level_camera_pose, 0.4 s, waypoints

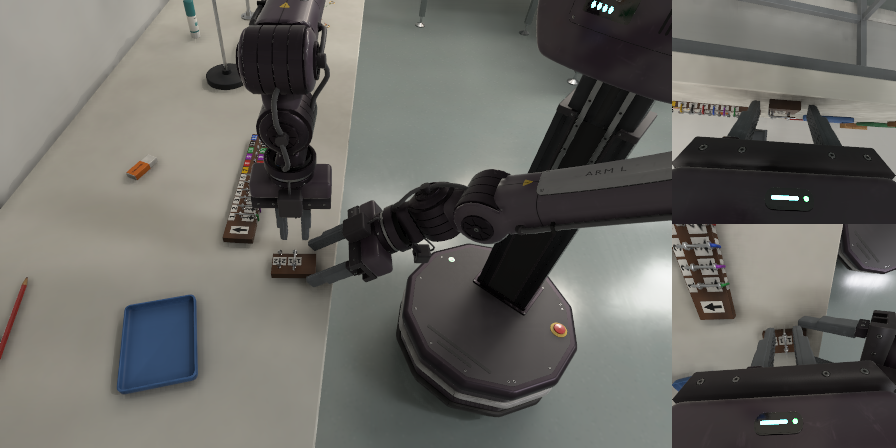R -53 530 447, -1 100 -1, 100 1 0, 22. L -18 565 414, -82 57 0, 0 0 -100, 60. Camera 583, 2 75 66, 100 -2 0
R487633362499600499600501500022 L496641354418557500500500400060

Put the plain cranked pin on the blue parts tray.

R487637362500600498600500501013 L496641353418558500501500400031
